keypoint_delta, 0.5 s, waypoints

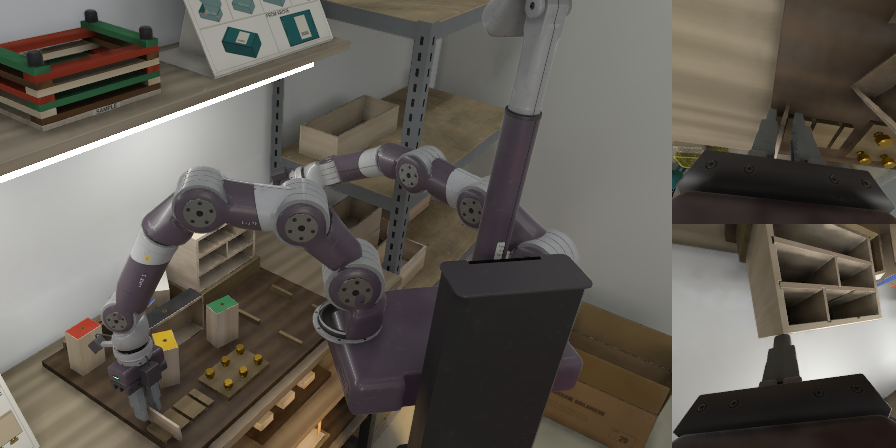R -149 807 1453, -90 43 4, -5 0 -100, 0. L -285 988 916, 15 98 -10, 56 0 83, 22. Base. Camera 1042, 4 51 86, 100 -8 0

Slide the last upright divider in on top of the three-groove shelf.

R500505500502506505502506496 L500501502489500482513500519 B500500501
